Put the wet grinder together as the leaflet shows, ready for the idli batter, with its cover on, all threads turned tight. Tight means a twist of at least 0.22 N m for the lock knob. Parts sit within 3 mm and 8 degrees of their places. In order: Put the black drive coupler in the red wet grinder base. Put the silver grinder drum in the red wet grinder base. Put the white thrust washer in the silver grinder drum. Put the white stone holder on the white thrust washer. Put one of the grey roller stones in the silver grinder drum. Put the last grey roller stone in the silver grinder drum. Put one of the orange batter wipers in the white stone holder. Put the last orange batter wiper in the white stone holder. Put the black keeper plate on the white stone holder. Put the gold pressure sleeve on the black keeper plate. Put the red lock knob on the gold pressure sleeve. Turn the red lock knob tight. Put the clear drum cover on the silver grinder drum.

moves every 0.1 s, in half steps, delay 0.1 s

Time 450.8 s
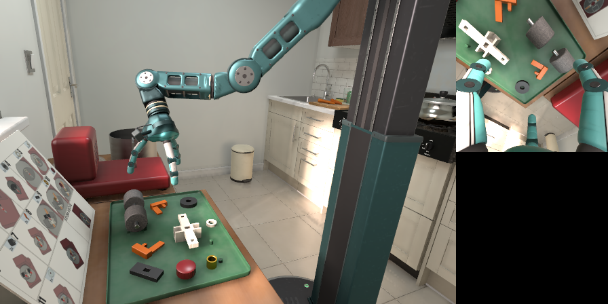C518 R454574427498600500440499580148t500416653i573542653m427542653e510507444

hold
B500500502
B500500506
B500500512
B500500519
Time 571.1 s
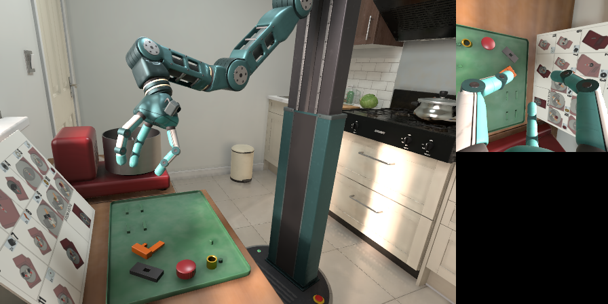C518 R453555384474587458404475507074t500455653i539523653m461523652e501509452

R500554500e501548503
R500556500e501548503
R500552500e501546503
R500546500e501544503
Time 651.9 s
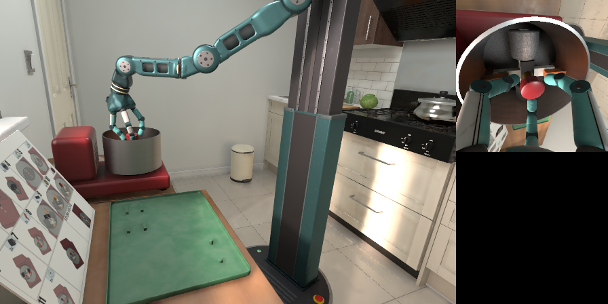C518 R414565485528596498596472492050t500467652i529517653m471516653e480497489

hold
hold
Rt500502500i497498500m502499500
Rt500505500i495497500m505497500
Ri495497500
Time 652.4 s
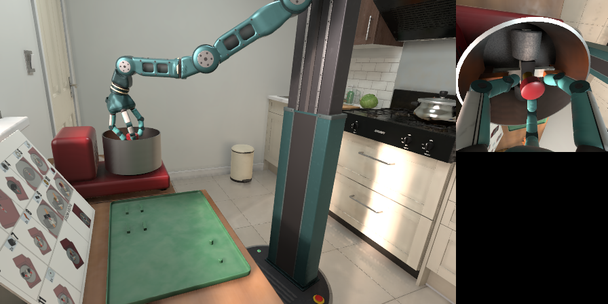C518 R414565485528596498596472493046t500469652i527515653m473516653e480497489

Rt500505500i495497500m505497500
Rt500505500i495497500m501500500
Rt500501500i498499499m502499499
Rt500506498i491495496m509495496
Rt500511495i484491492m517490492
R501498498500502500500t500514494i482489491m519489491
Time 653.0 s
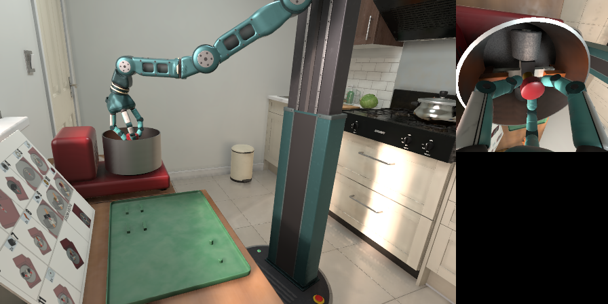C518 R414565485528596498596472493038t500473652i523513653m476514652e480497489

R500498500500520500500
R502498501500542500500i482489491
R503498504500570500500t500514494i480489490m519489491
R503498504501592498500
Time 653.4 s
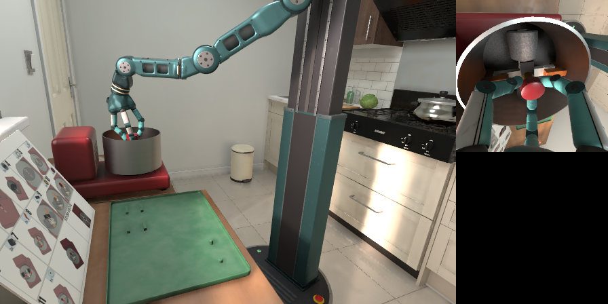C518 R414565485527596492592472473036t500474652i522513652m477513652e480497489

R503498504501606498500t500515494i480489490m520488490
R504498502500608500500
R504498502500608500500
R504498500500608500500
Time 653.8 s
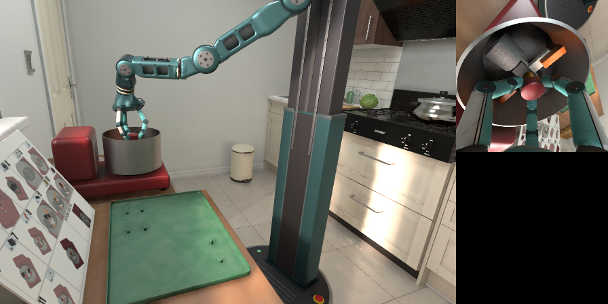C518 R414566485514596475549472418036t500474652i522513652m477513652e480497489

R504498500501608498500
R504498500501608498500
R504498497500608500500
R504498497500608500500
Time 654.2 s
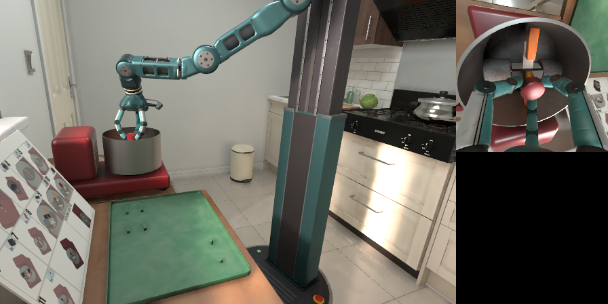C518 R415566485493596473477472407036t500474652i522513652m477513652e480497489

R504498497498606499500
R502498496498606499500
R502498496498608499500
R500498496500608500500
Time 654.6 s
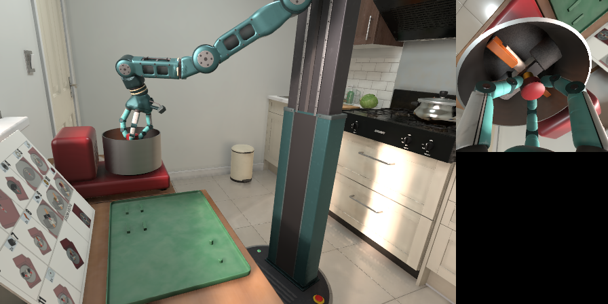C518 R415566485476596486418472450036t500474652i522513652m477513652e480496489

R500498496500608500500
R499498497499608502500
R497498496499608502500
R497498496499608502500
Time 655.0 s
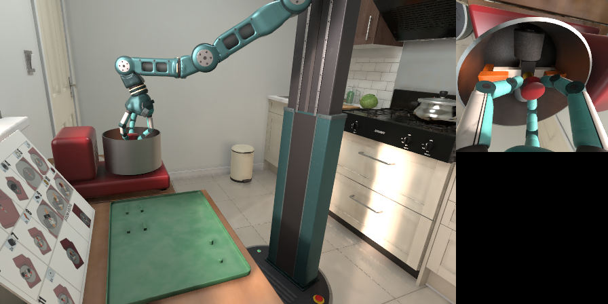C518 R415566485472596507407472522036t500474652i522513652m477513652e480496489

R496498498499608502500
R496498498499608502500
R496498500500608500500
R496498500500608500500
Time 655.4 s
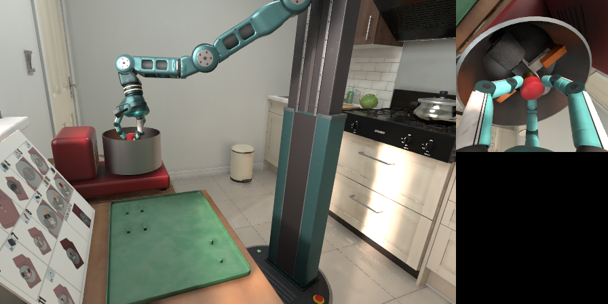C518 R415566484485596524449471581036t500474652i522513652m477513652e479496489

R496498500499608502500
R497498501499604502500
R497498501499588502500
R497498501502566501500
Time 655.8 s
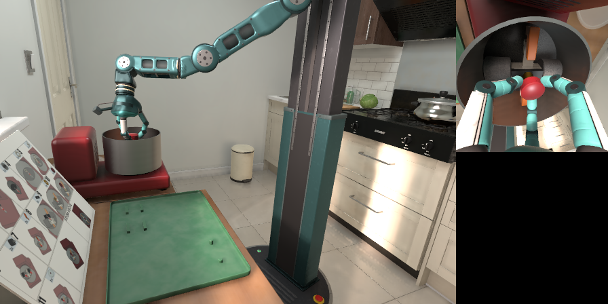C518 R414566485508596527525472593036t500474652i522513652m477513652e480496489

R500498500502536501500
R500498500502514501500
hold
hold
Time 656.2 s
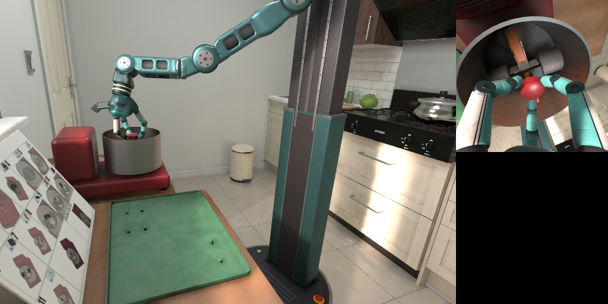C518 R414566485512596526540472587036t500474652i522513652m477513652e480496489

R500498500500498500500
hold
Rt500508497i488493495m511493495
Rt500501500i499499500m501499500
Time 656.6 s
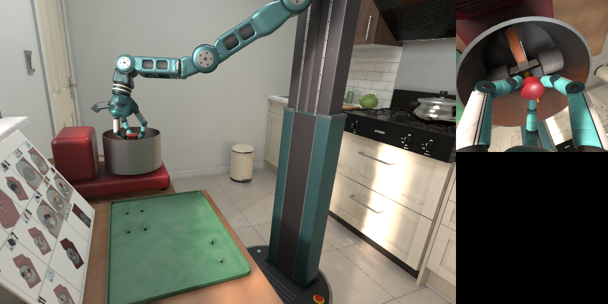C518 R414566485512596525540472587038t500473652i523513653m476514653e480496489

Rt500499500i501500500m499500500
Rt500499500i501501500m499501500
Rt500498499i501501499m499501499
Rt500498500i502501500m498501500
Rt500496500i503502500m497502500
Rt500498500
Rt500498500i503502500
hold
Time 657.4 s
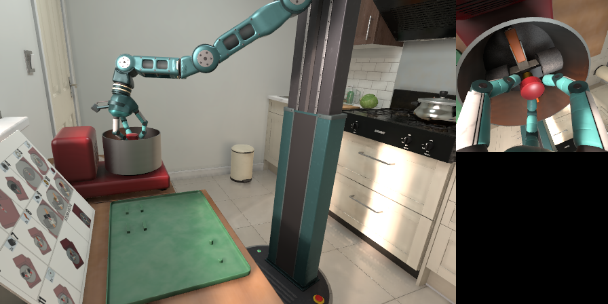C518 R414565485512596526540472587047t500468652i527516653m472516652e480496489

R502500501500490500500
R503500499500470500500t500499501
R504500500500444500500
R504500500500418500500
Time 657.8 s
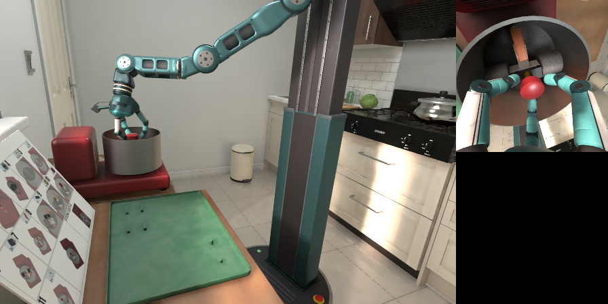C518 R414565485506596528520472594049t500467653i529517653m472516652e480497489

R504500500500400500500
R504498500500394500500
R504498502501392498500
R504500502501392498500
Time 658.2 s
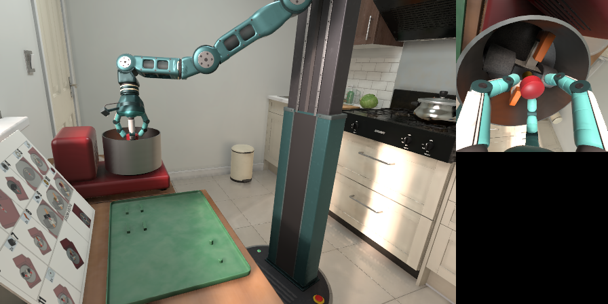C518 R415565485485596525451471583049t500467653i529517653m472516652e480497489

R502500501500392500500
R503500504500392500500
R503500504501392498500
R501500503501394498500
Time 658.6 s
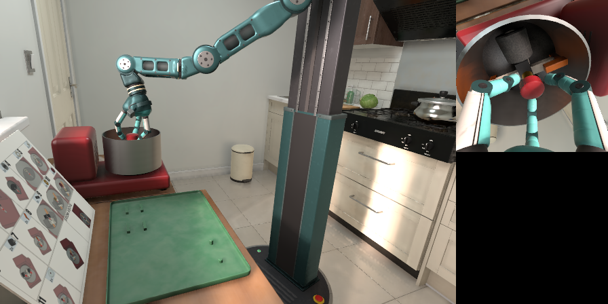C518 R415565485472596505405471515049t500467653i529517653m472516652e480497489

R499500502500392500500
R498500504500392500500
R498500504500392500500
R499498502500392500500
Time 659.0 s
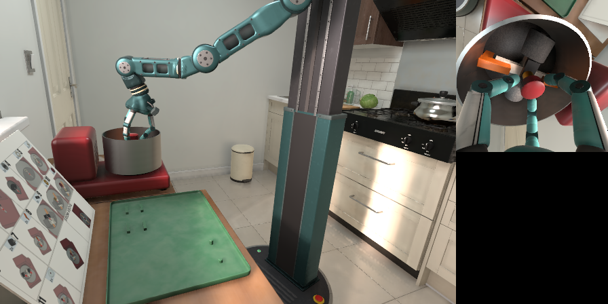C518 R414565485475596485417471452049t500467653i529517653m472516652e480496489

R499500502502392501500
R497500501502392501500
R496500500502394501500
R496498498500394500500
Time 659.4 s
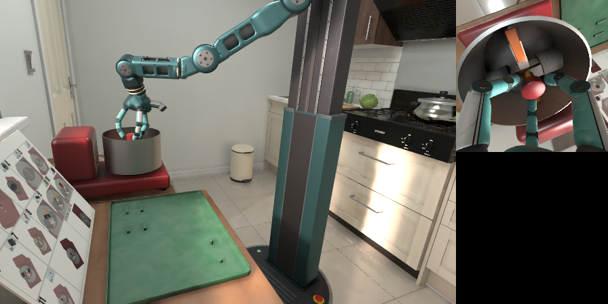C518 R414565485492596472474471408049t500467653i529517653m472516652e480496489

R498500499500392500500
R496500498502392501500
R496500498502394501500
R497500496500392500500
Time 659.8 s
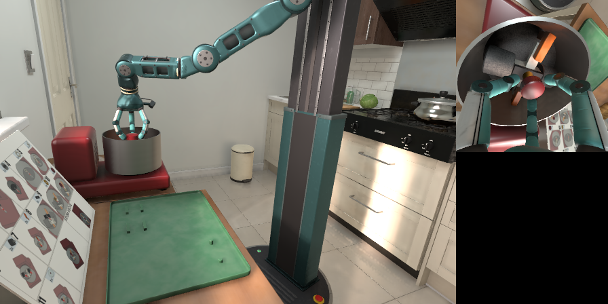C518 R414565485514596475547472416049t500467653i529517653m472516652e480496489

R497500496500392500500
R499500497499394502500
R499500497499404502500
R498502499499422502500
